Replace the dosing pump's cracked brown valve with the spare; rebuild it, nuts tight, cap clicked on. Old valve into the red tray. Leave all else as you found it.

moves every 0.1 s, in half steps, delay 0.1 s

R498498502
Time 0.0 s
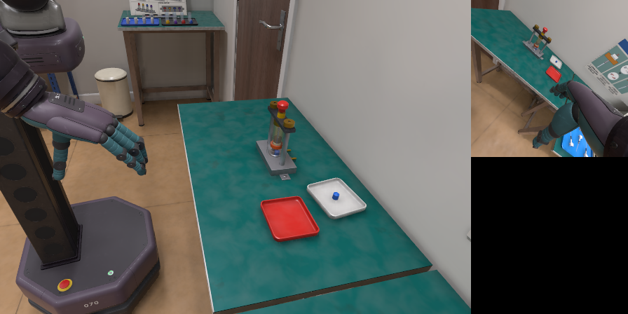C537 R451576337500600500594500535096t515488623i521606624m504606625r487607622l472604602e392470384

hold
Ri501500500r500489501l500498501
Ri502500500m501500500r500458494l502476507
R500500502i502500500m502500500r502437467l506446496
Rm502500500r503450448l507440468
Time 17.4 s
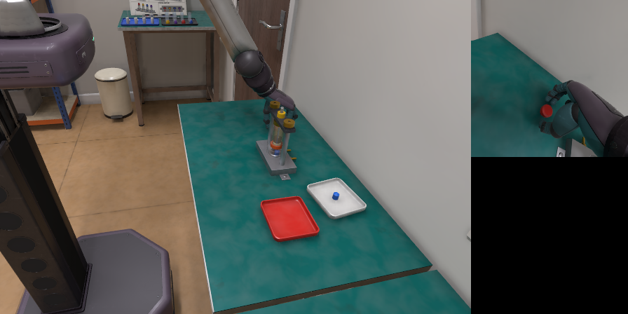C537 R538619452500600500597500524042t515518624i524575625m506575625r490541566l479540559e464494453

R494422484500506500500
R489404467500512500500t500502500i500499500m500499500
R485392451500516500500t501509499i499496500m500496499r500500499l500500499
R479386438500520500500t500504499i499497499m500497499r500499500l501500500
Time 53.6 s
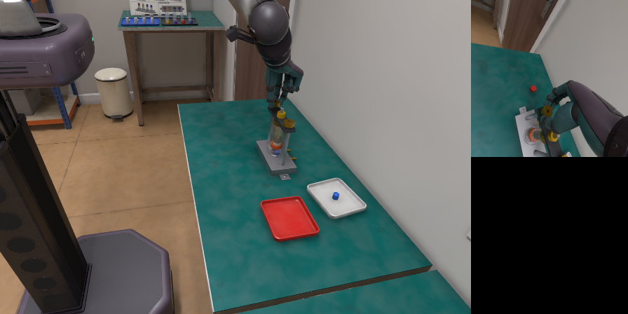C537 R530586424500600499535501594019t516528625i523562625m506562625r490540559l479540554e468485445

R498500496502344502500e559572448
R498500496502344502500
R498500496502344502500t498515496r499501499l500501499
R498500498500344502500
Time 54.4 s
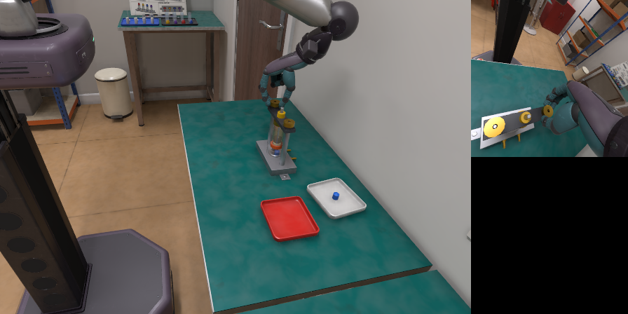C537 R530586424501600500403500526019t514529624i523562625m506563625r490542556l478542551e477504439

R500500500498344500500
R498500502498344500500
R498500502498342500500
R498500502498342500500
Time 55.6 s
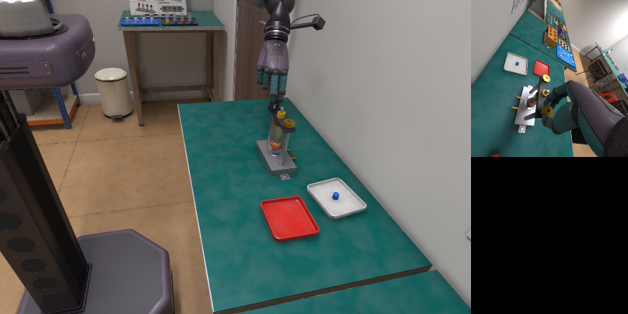C537 R530582424500600500491500400019t513529624i524563625m506564625r490542556l478542551e447503470

hold
hold
Rt501510498
hold
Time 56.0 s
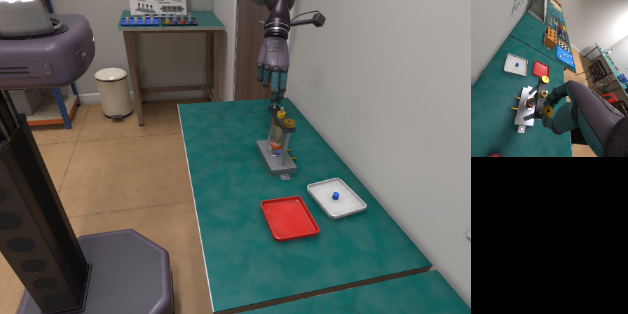C537 R530581424500600500491500400020t513529624i524563625m507564626r490543555l478542551e447503470

R498498498500506500500
R488490499500542500500
R478484498500584500500
R464492498500618500500t502510498m499494498
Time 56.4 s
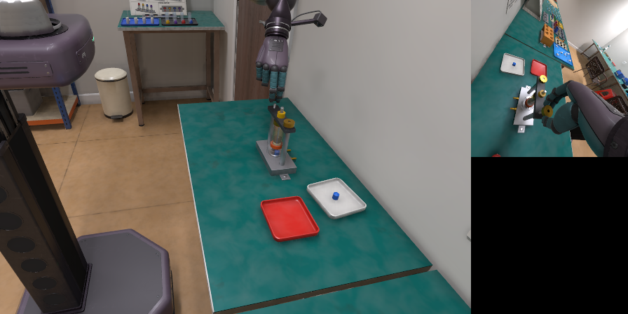C537 R529580424500600500481500402020t513529624i524563626m507564626r490543555l478542551e447503470

R456506499500636500500t503511497
R450520499500644502500t503513496i499494498m499493497
R450528499502646502500t502514496i499493498m500493497
R452534499502646502500e566494435
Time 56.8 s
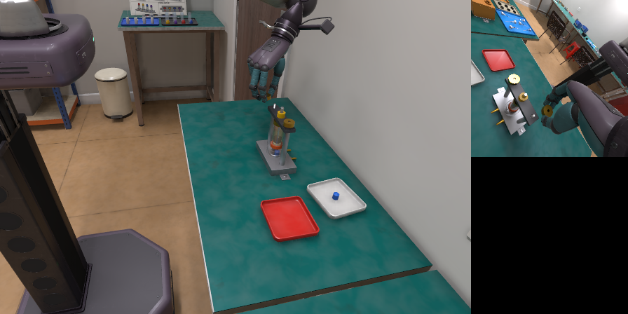C537 R522582424501600500416501446019t514529624i524563626m506564625r490543555l478542551e461505460

R454538499502648502500e558480436
R456540501502648502500e546472443
R458542500502648502500
R460542502502648502500
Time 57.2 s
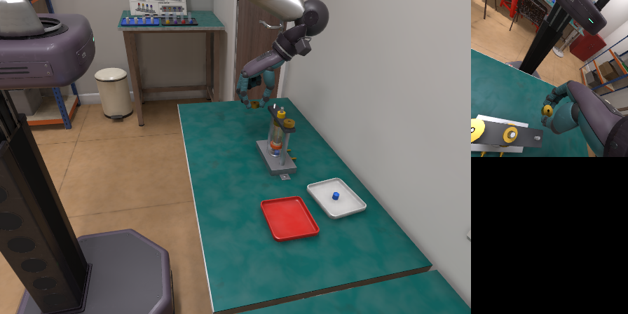C537 R515589425501600499402501522019t514529624i524563626m506564625r490543555l478542551e468502452

R462544500502648502500
R464544500502648500500
R464546500502648500500
R466548500502648500500e490472503
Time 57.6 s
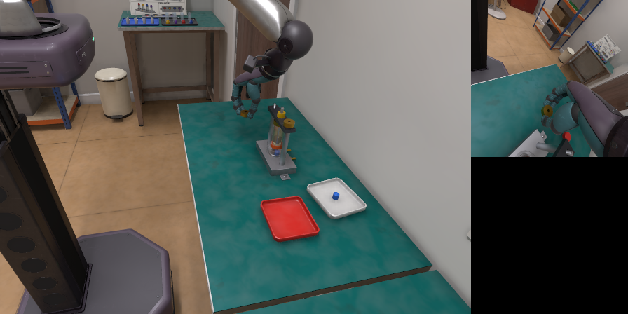C537 R510595425500600499439500579019t514529624i524563626m506564625r490543555l478542551e469499449

R468548499502646500500e485474510
R470550497502646500500e480476516
R472550497500646500500e474476521
R472552497500646500500e469478527
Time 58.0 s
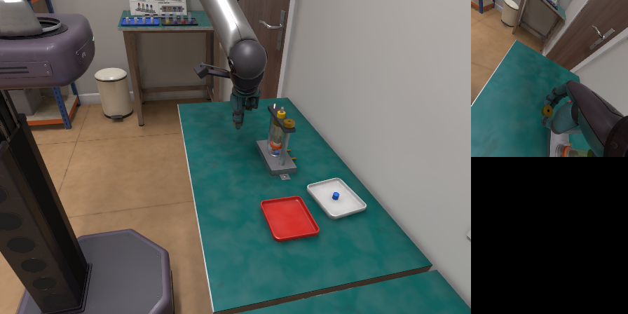C537 R505604426500600501524499597019t514529624i524563626m506564625r490543555l478542551e467493450

R476552497500646500500e462484538
R477554494498646500500e454492545
R481556494498640500500e449504554
R485556495498606500500
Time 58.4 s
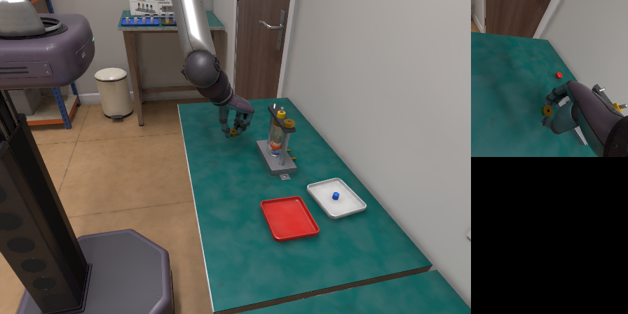C537 R502613426500600501586500552019t514529624i524563626m506564625r490543555l478542551e461491456

R488552497498568500500t501510497i499495498m500495498
R494536497t500504499i500498499m500498499
Rt500499500i500501500m500501500
Rt500497500i500503500m500503500
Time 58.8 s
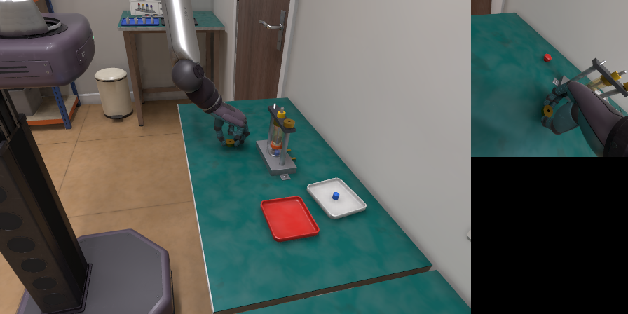C537 R501619425499600500597500524021t514528624i524563625m506565626r490543555l478542551e458495460

Rt500495500i500505500m500505500
R498500500t501492500i500510500m500508500r500498504l501499504
Rt501495500i500507500m500506500r500499503l500499503
Rt501498500m500503500r500498506l501498505
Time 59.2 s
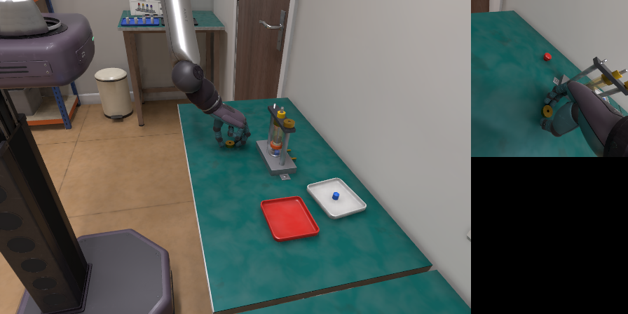C537 R501620425500600500597500524034t514522624i524571625m506571626r490542558l478541553e457495461

Rl500499503
Rl500500503
Rr500500502l500500503
Rr500500502l501500502
Rr500500502
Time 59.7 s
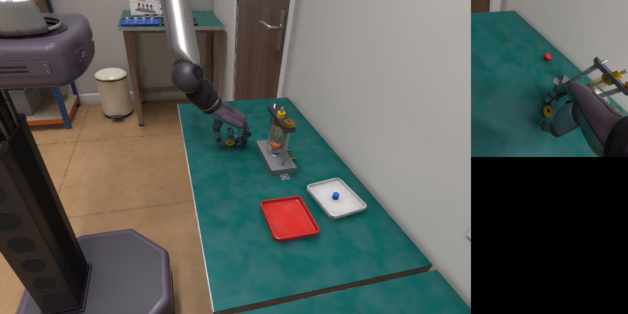C537 R501620425500600500597500524037t515521624i524573625m506573626r490540564l479540558e457495461

Rr500500502l501500501
Rr500500502
R500494498m500499500
R500474498500502500500t500505499i500498500m500497499
R500446496500504500500t500502500m500498500
R507410491500510500500t500505499i500498499m500497499e476408480
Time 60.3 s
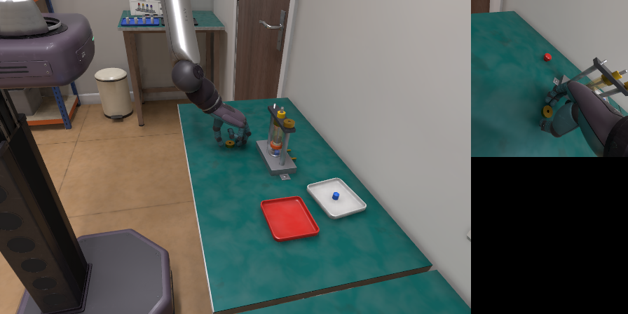C537 R501618425500600500597500524033t515523624i524572625m506571625r490540566l479539559e457492460

R516384484500518500500t500498500i499500500m500501500e468378465
R531368473500524500500t500504500i500498500m500498500r500500499e466362447
R544366463500526500500t501508499i499495500m500496499r500500497l500500497e470358427
R559370450500528500500t501513497i499493499m500493498e476366408
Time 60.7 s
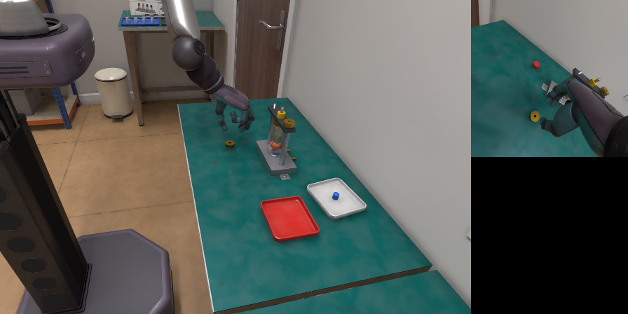C537 R504603424500600500599500517031t515524624i523571625m506570625r490540566l479539559e453478456

R570376442500528500500t500496501i500502501m500502501r500500501l500500501e483378393
R582386435500528500500i501504501l500500502e492394382
R591396430500528500500m500505501e501410371
R601416423500528500500r500500501l500500501
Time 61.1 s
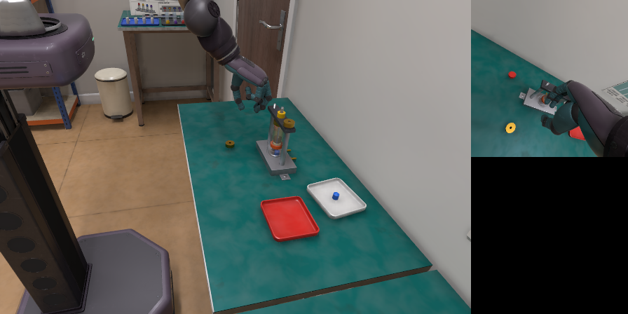C537 R515582415499600500600501500029t515526624i524569626m506569626r490540565l479539559e450454436

R606440419500528498500
R595486424500526498500
R574528438500524498500
R546556461500518500500
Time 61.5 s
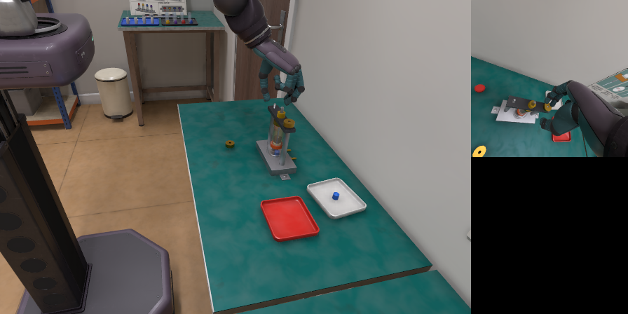C537 R531574403500600500599500485031t515524625i524570626m506571625r490540566l479539560e457452420

R524558481500512498500
R509542493
hold
hold
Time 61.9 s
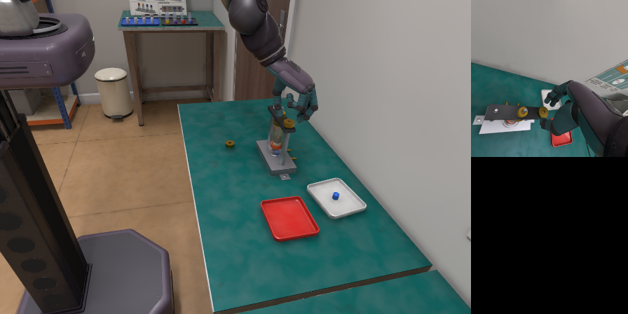C537 R536582400500600500598500479031t515524625i524570626m506571625r490540566l479539560e462459424

hold
hold
R498512498t500506500i500494500m500495500
R498520498
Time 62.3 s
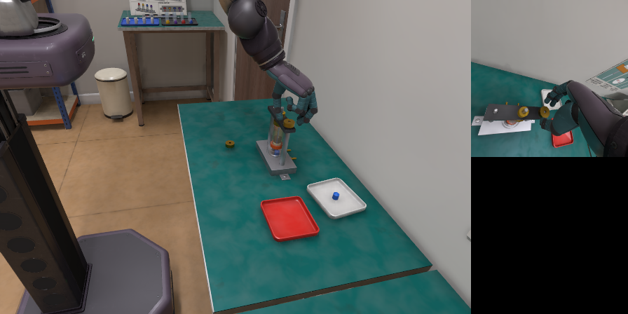C537 R536583400500600500598500478031t515524625i524570626m506570625r490540566l479539560e463460426

R496522498t500506500i500493500m500495500
R498512498500496500500t500500499i500493499m500495500
R498506498i500499499m500495500
R498502498500494500500t500503499i499497499m500500499
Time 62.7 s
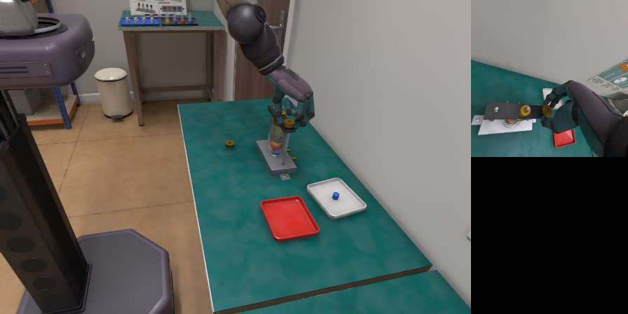C537 R536586400500600500598500479022t515527625i525563626m506564625r490540566l479539560e464463427

R496502498500494500500t501512498i499494499m500498499r500500499l500500499e504504498
R496500498500486500500t502520495i498489497m500494497r500500497l500500497e505502489
R498500498500450500500t502524492i498486495m499490496l501500497e517496454
R502500498500406500500r500500497e531498412
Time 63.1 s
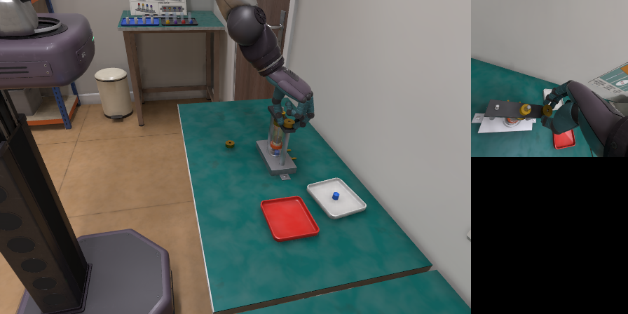C537 R536586400500600500598500483019t515529624i524564626m506564625r490540565l478539558e464463427

R502500498500372500500t502515496i498490497m500494498r500500497l501501498
R500500498502354500500t502518494i498490497m500494497l500500498e546524403
R498500498502348502500t502522493i498490497m500494498r500500497l500500498
R496500498502346502500t501525492i498489497l500500498
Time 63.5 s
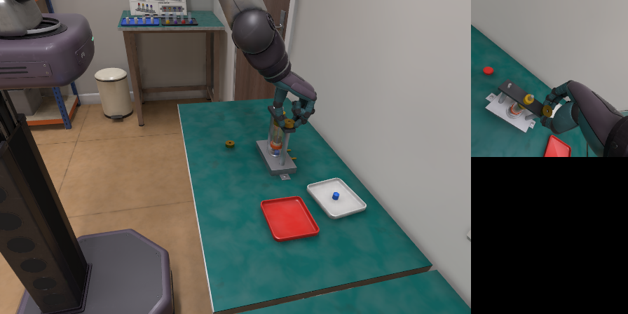C537 R536586400501600499592500538019t516528625i524562625m506561624r490540561l479540555e469463414

R496500498500346502500r500501497l500501498
R496500498500346502500l500501498
R496500498500346502500t500524492i498489496m500494497r500501498l500501498
R496500498500346502500
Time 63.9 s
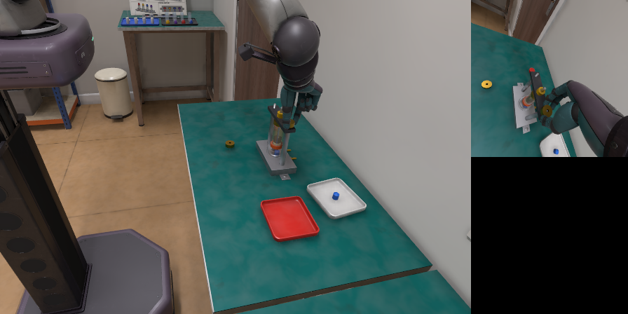C537 R536586400501600499525500597018t516529624i524562626m506562624r490541558l479541552e479476405

R496500498500346502500
R496502498500346502500r499501499l500501499
R498502498500346502500
R498500498500346502500
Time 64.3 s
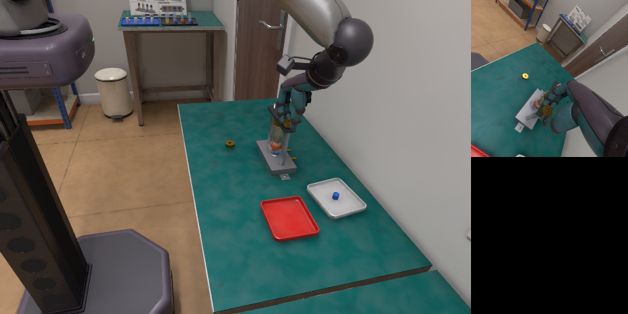C537 R536586400501600500445501584018t515529624i525562626m506563624r490542556l478542551e485490405

R498500498500346502500
R498502500500346500500e498552579
R498502500500346500500e482542616
R496502500498346500500e463534651
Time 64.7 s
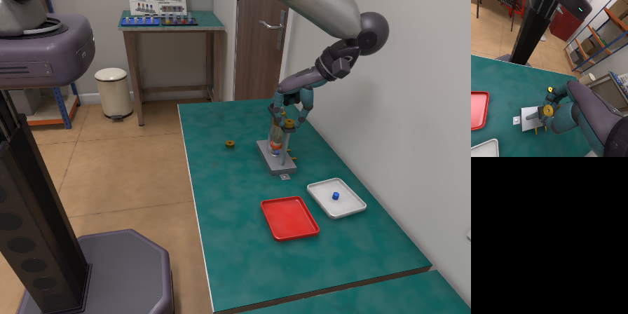C537 R536586400501600501401501517018t514530624i525562625m506563624r490542556l478542551e485499416

R496502502498346502500e440538675
R496502500498346502500e417542686
R498502500498344500500e400548683
R500500500498344500500e387536667
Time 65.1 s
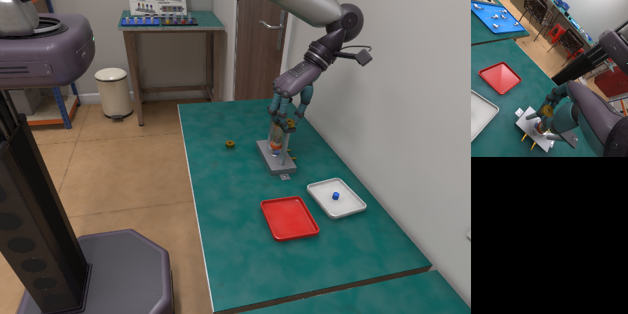C537 R536587400500600501420501439018t515529624i524563626m506562624r490542556l478542551e474503443

R500498500498344498500i497486495m500495498r500501499
R500498498496344498500
R500498500496346498500e408458578
R498498498496348498500
